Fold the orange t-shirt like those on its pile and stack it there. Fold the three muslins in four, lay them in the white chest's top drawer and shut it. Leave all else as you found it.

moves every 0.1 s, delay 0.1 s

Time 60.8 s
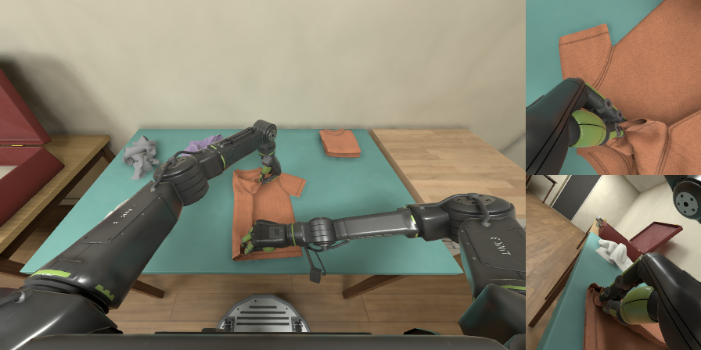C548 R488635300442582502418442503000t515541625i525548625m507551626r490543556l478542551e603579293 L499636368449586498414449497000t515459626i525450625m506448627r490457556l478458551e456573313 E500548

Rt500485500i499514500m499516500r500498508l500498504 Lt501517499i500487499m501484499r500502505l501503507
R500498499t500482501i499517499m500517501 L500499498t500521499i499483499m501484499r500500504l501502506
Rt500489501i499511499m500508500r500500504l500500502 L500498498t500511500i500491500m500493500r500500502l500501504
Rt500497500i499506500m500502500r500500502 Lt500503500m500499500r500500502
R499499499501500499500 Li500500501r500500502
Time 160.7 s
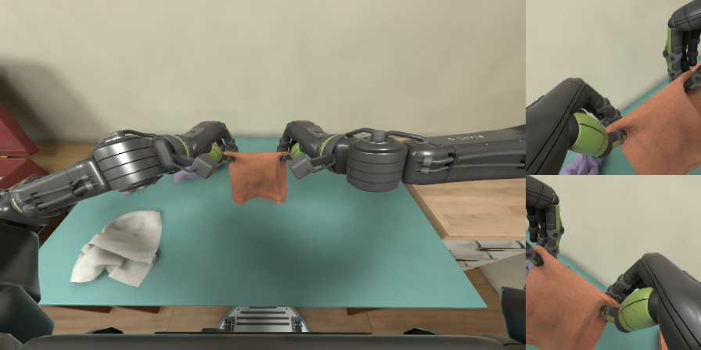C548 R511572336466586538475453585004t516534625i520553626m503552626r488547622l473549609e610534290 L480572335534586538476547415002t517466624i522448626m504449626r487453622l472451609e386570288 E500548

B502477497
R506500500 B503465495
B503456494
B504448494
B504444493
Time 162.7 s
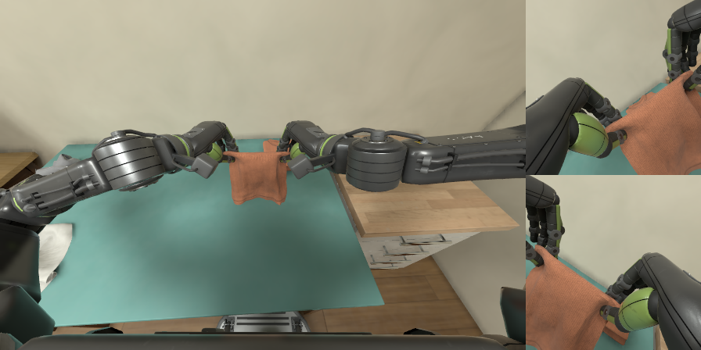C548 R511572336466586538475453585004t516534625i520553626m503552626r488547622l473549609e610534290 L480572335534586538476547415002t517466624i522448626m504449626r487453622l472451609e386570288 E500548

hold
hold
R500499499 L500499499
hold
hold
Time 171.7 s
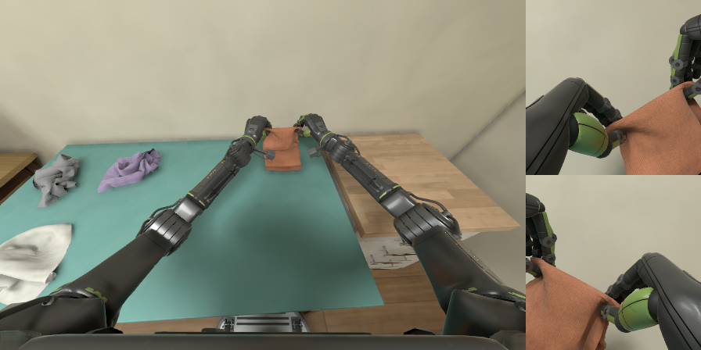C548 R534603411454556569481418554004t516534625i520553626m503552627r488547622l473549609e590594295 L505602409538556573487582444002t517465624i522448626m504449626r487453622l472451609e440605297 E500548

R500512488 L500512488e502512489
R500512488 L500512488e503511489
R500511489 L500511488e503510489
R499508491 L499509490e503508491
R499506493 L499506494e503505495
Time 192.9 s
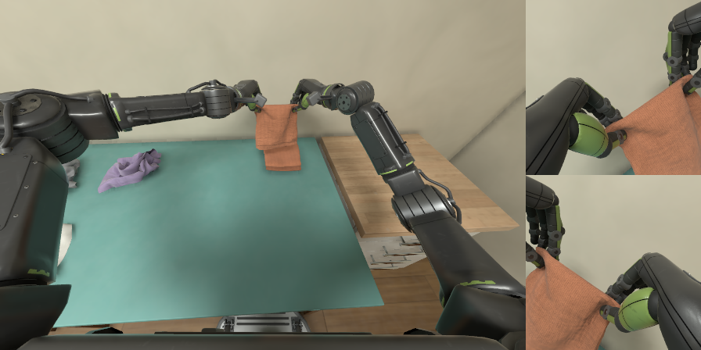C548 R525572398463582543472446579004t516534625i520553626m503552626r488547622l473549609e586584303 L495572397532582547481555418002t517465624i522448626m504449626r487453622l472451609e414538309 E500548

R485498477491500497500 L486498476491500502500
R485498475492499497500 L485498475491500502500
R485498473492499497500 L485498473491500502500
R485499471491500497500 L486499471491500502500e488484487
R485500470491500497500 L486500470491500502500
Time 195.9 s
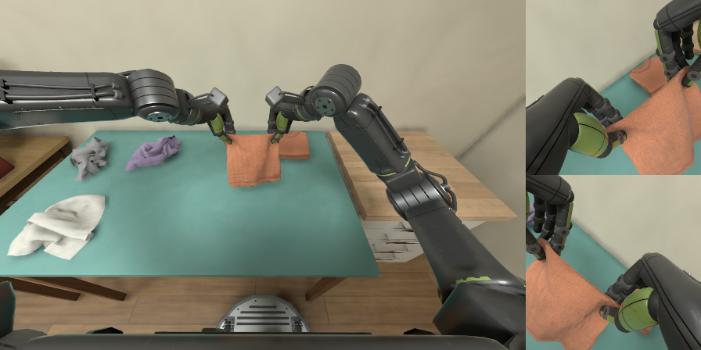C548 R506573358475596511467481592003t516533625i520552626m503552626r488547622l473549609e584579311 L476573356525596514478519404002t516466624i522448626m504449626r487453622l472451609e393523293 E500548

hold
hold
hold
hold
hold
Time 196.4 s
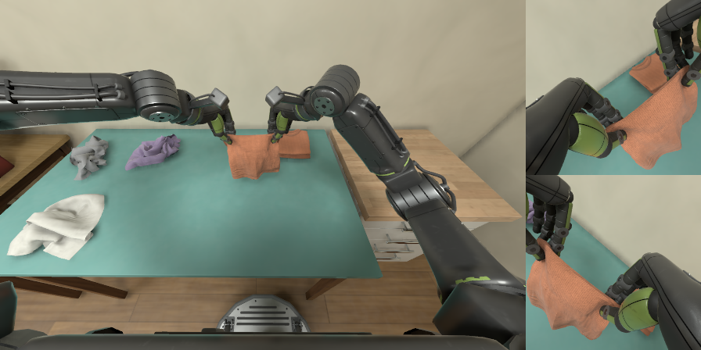C548 R506575357475596509467483593003t516533625i520552626m503551626r488547622l473549609e582579306 L476575355524596512478518404002t516466624i522448626m504449626r487453622l472451609e392523287 E500548

hold
hold
hold
hold
hold
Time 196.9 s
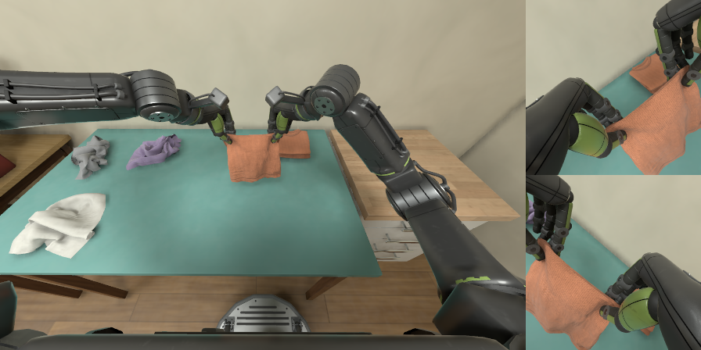C548 R506574358475596510467482593003t516533625i520552626m503551626r488547622l473549609e582579307 L476574356524596513478518404002t516466624i522448626m504449626r487453622l472451609e392523288 E500548

R501499492498501499500 L501499492498501501500
R503501486495501498500 L503501487495501501500
R504503480492501498500 L505503483492502502500
R505504477490502497500 L506504479490502503500
R505505475490502497500 L505504477490502503500
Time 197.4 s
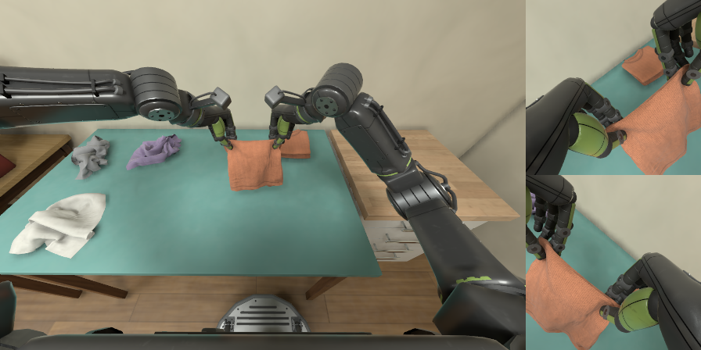C548 R507576351478597501469492595003t516533625i520552626m503551626r488547622l473549609e582579307 L477576350522597503476509403002t516466624i522448626m504449626r487453622l472451609e393522288 E500548

R504505475490502497500e504493501 L505504477490502503500
R504505475490502497500e508488501 L505505477490502503500
R504505475490502497500e510486500 L505506476490502503500
R504505474491501497500e511488499 L504506476490501503500
R504505474491500497500e510488499 L504506476491501502500
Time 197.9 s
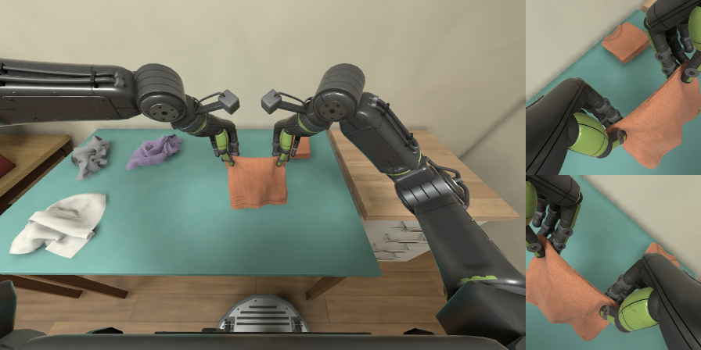C548 R509579337483597484473511596003t516533625i520552626m503551626r488547622l473549609e585575307 L480579337517597484473489404002t516466624i522448626m504449626r487453622l472451609e395520289 E500548

R503506474491500498500e508488499 L504506475491501502500
R503505474491500498500e508486499 L504506475491500503500
R503506472491500497500e510485498 L504506472491500503500e505495501
R503506469490500497500e511482498 L504506469491500503500e504495501
R503506468490500498500e511481497 L503506468491500503500e504496502
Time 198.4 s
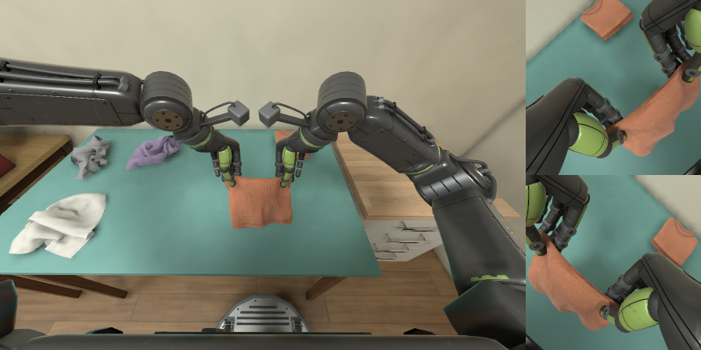C548 R511583322488594468474528592003t516533625i520552626m503551626r488547622l473549609e591568306 L482583322512594468474472408002t516466624i522448626m504449626r487453622l472451609e397518290 E500548

R503506467491500498500e508487497 L503506468491501502500e504498502
R502507469491500498500e505492498 L503507469491501502500
R502508473492499498500e504491498 L503508472492500502500
R502508479494499498500i500487495e505494498 L502508478494500502500
R501508485495500498500 L501509485496500502500
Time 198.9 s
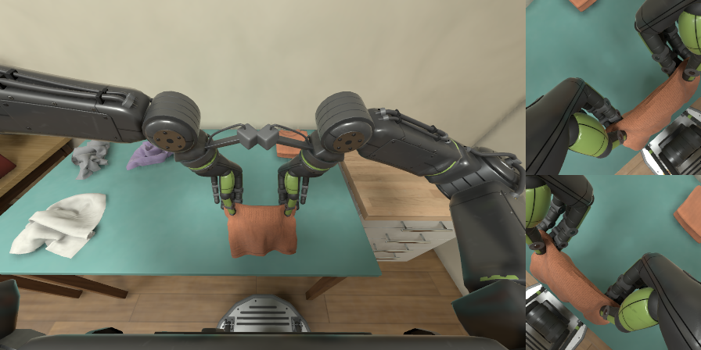C548 R513588305491588453475543587003t516533625i520552626m503551626r488547622l473549609e595561305 L483588305508588453475456414002t516466624i522448626m504449626r487453622l472451609e399517291 E500548

R501510494 L501511495497500501500
R500513505 L500513505
R500514516 L500514515
R500515523m501493497 L500515523
R501515524 L500514524
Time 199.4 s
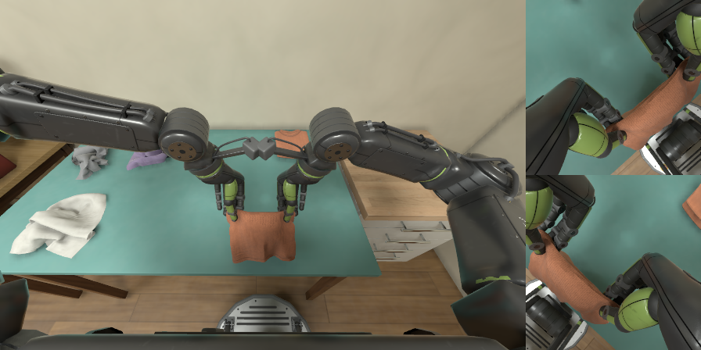C548 R513595308493586450476547585003t516533625i523551626m503551626r488547622l473549609e596564304 L483595308507586450475453415002t516466624i522449626m504449626r487453622l472451609e401520295 E500548

R501513523 L500513523
R501512522 L500513523
R500513521 L499513522
R500514521 L499513520e507508507
R500515520 L500515519
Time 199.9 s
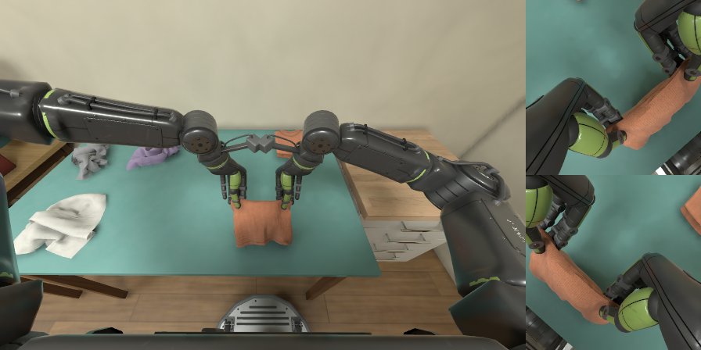C548 R513603321493586450476547585003t516533625i523551626m504551626r488547622l473549609e595568304 L483603321507586450475453415002t516466624i522449626m504449626r487453622l472451609e403526300 E500548

R500516518 L500517519
R500518517 L500518518
R500520517e495513499 L500519516
R501520515 L499520515
R500520514 L499521515
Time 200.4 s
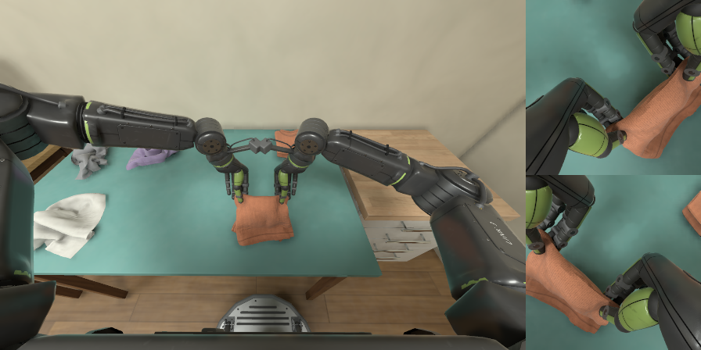C548 R513613331493586450476547585003t516533625i523551626m504551626r488547622l473549609e592573304 L483613331507586450475453415002t516466624i522449626m504449626r487453622l472451609e407532304 E500548

R500522514 L500522514
R501522512 L500522512
R501522511 L499523511
R500523510 L500523510e510514507
R500523510 L500522510e510511506
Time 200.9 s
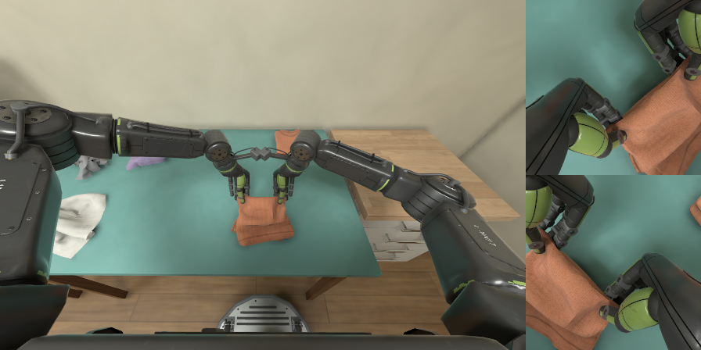C548 R513624338492586450476547585003t516533625i523551626m504551626r488547622l473549609e590578304 L483625338507586450475453415002t516466624i522449626m504449626r487453622l472451609e411541308 E500548

R500518507 L500518507e508512505
R500512503 L499512504
R500506501 L499505501
hold
R501499499t501522493i497487495
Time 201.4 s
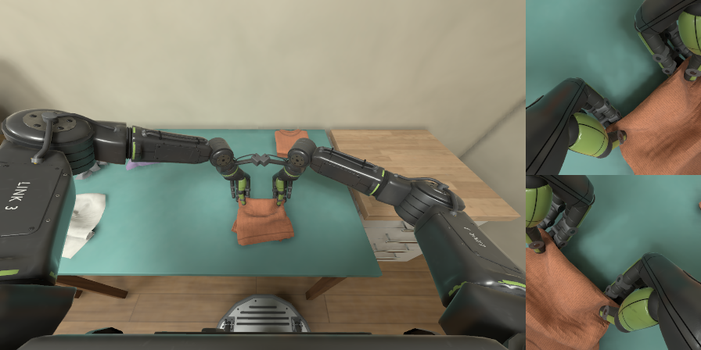C548 R513633342492586450476547585003t516533625i523551626m504551626r488547622l473549609e587582303 L483633342508586450475453415002t516466624i522449626m504449626r487453622l472451609e414546310 E500548

L500499499
hold
hold
R500499500t501520493i499490496m501496497r499502500l499502500 L500499500t501484495i498509497m500504498r500498500l500498500
R500498500t500508497i500502500m500505499r499507500l498509501 L500498500t500495498i499498500m499494500r500493500l498491501
R500498500t499495499i500514501m500518501r500517501l498519501 L500498500t499507500i499486500m499484500r499481502l499480501
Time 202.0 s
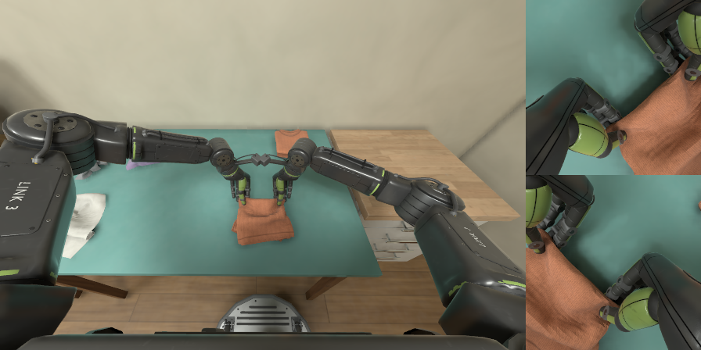C548 R513633342492587450476547585003t516532625i521550626m504551626r487548622l472550609e587582303 L483633343507586450475453415002t516466624i522448626m504449626r487452622l472450609e414546310 E500548

R500498501t499490499i500519501m500514500r500519500l500520500 L499498500t499512500i500481500m500485500r500481500l500478500
R500498501t499488499i500519499m500514499r501513500 L499498501t499514500i500481498m500487499l502485499
R500497500499499500500t500492500i500514498m500507499r500508499l501507499 Lt500508500i500488498m500492500r501492499
R500497500t500497500i500505499r500506500l501504499 L501498500i500497499r500494500l501497499
R500498501500500500500l501503500 L501498500500500501500m500498500r500496500
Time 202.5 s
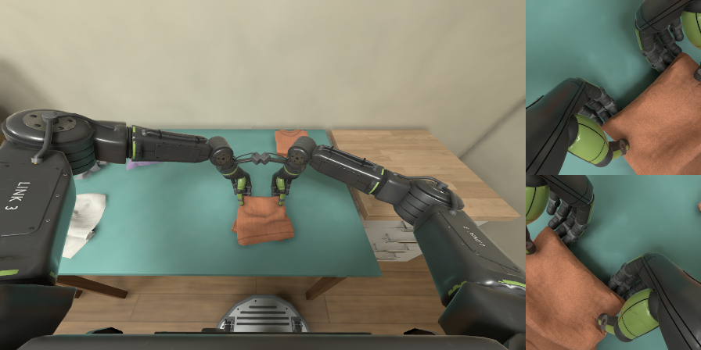C548 R513632343493586450475548584035t515522624i521572625m504570625r488568622l472571609e587581304 L483633343507586450475453415035t515478624i521427625m504430625r488431622l472428609e414546310 E500548

Rt500501500i500498500r500503500 L500498500t500499500l500499500
R500498500 L500498500
hold
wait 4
R499499499
hold
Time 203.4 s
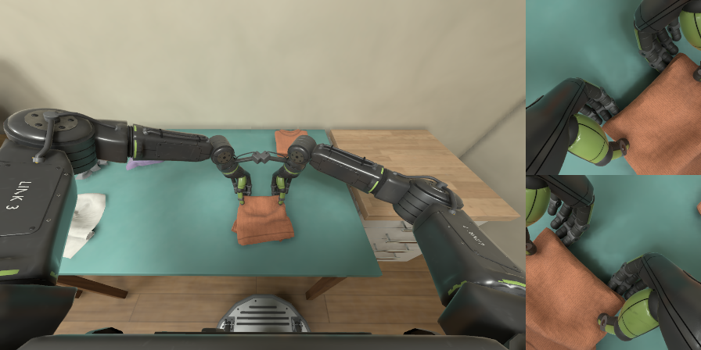C548 R513632344493586450475547585034t515522624i521571625m504571625r487572622l473574609e586581304 L483632344507586450476453415034t515478624i521429625m504429625r487428622l472426609e415546310 E500548

hold
hold
R501494504503500501500 L499493504503500499500
R501487509505500502500 L499487509505500498500
R502482512508500502500 L498482512507499497500
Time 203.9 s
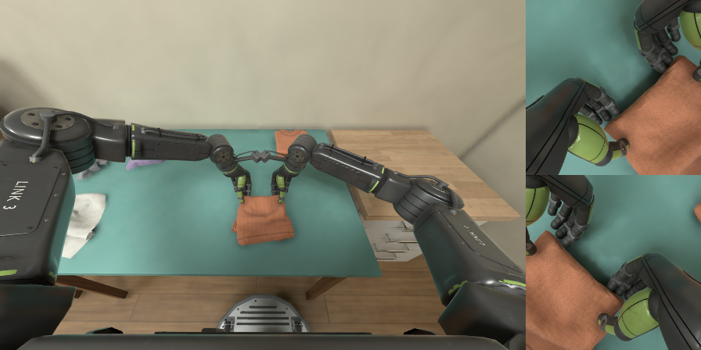C548 R513631345492587452475545586034t515522624i521571625m504571625r487572622l473574609e587581304 L483630345507588452475455414034t515478624i521429625m504429625r487428622l472426609e414545310 E500548

R503481513509500502500 L497480513509500497500
R503482508509500502500 L497481508509501498500
R503484502508499502500 L498484502508501498500
R503486499507498502500 L497487499507502498500
R503488497507496501500 L497488497507504499500e492491494
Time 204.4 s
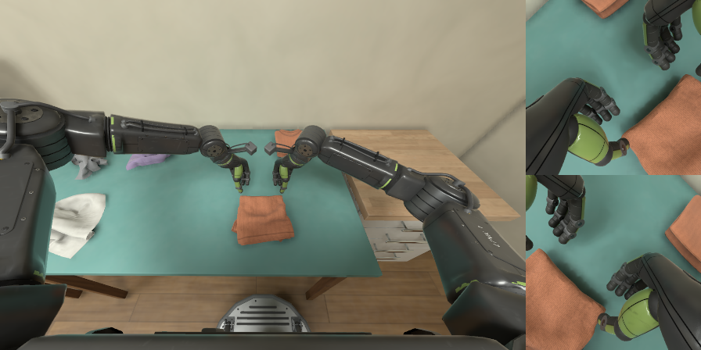C548 R514622350489593466473530591034t515522624i521571625m504571625r487572622l473574609e591578303 L482622350511593466473470409034t515478624i521429625m504429625r487428622l472426609e409540307 E500548

R503489496507493500500 L497489496507507499500e492492494
R503489496507491500500 L497489496507509499500e492494494
R504490495507490500500 L496490495507510500500
R504491493507488500500 L497490493506512500500
R504492492506487500500e510494495 L496492491506513501500
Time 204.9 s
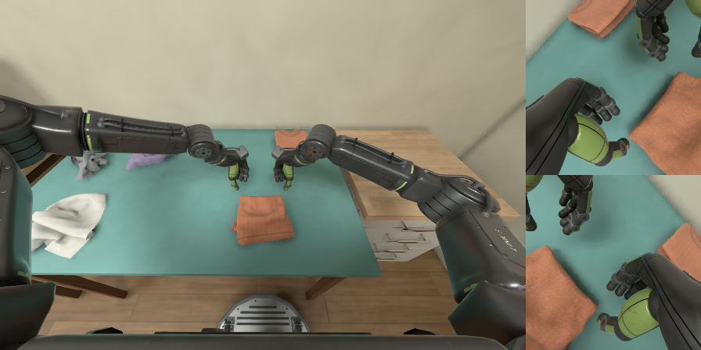C548 R516616349493597478458517589034t515522624i521571625m504571625r487572622l473574609e596576301 L480616349508597477458483411034t515478624i521429625m504429625r487428622l472426609e404536303 E500548

R504493490506485499500 L496493489506515501500
R504494487506484499500 L496494487506516501500
R504496485505484499500 L496496486506516501500
R504497487504486499500 L496497487504513501500
R503498490502490499500 L497498490503510501500
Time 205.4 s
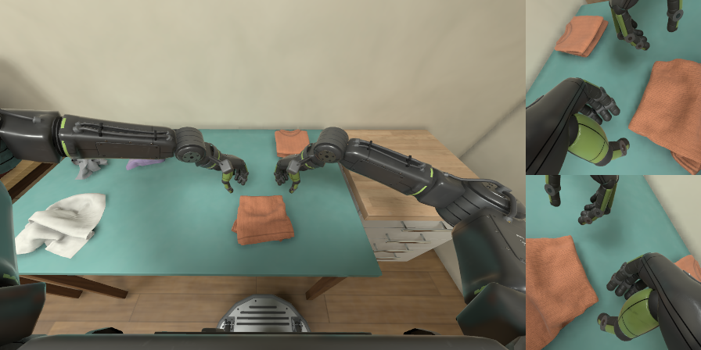C548 R519614343500599488434509575034t515522624i521571625m504571625r487572622l473574609e602574297 L477614343501599487434491425034t515478624i521429625m504429625r487428622l472426609e398536299 E500548

R501499495501495500500 L499499494
hold
hold
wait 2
R500499498
R501499494501499500500 L501499494501501500500
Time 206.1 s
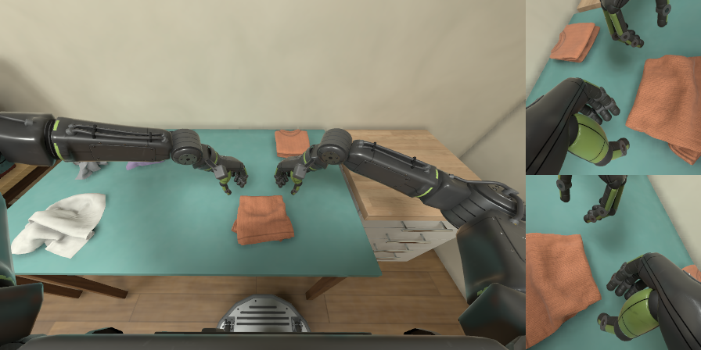C548 R519614342501599489429508570034t515522624i521571625m504571625r487572622l473574609e604574296 L477614342499599489430492429034t515478624i521429625m504429625r487428622l472426609e396536298 E500548

R503500487502497500500 L504499485502503500500
R504501479504494500500 L506501476504506500500
R504503472505491500500 L507503468505508500500e495501496
R504506469505490501500 L508506464505509499500e496505497
R503509471504489501500 L507509466504510499500e495509498
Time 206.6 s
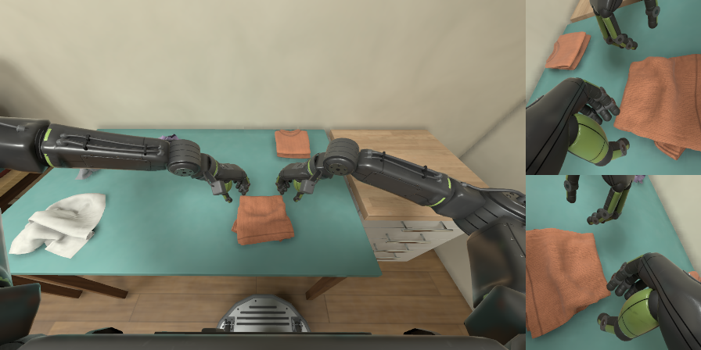C548 R520615334501600495424505564034t515522624i521571625m504571625r487572622l473574609e608575291 L479615332499600495424495435034t515478624i521429625m504429625r487428622l472426609e394536296 E500548

R502511474503489501500 L506512469503510499500e496512499
R502512476501489501500 L505513472502510499500
R501515478501488500500 L504515473501511500500
R499519480500487500500 L504519476500512500500
R499520483499489500500 L503520480499511500500
